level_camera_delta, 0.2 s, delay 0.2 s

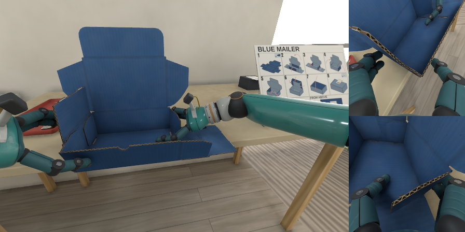R -39 235 393, -91 39 13, 4 -23 97, 76, tips 0 -45 145, 12 50 146, -12 45 147. L -221 183 257, 39 53 75, 61 46 -65, 102, tips 0 61 145, 12 -58 147, -12 -58 146. Base. Head -11 26. Camera 1060, 0 44 90, 100 0 0

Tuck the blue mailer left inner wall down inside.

R501522495504501496502t500497501i500496501m500500500 L517473520494507516498t500498500i500501500m500500501 B500500500
